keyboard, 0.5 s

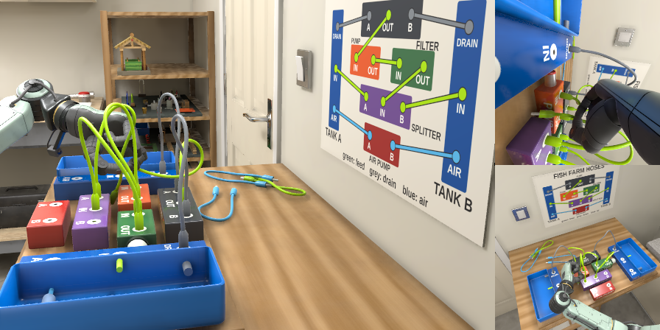R -235 265 971, 37 50 -78, 92 -11 37, 0, tips 24 47 128, 25 63 130, 8 52 83, -13 48 74. Base. Camera 371, 0 25 97, 100 0 0

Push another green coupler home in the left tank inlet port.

> a5 r21 middle 0 1 -5 ring 0 2 -5
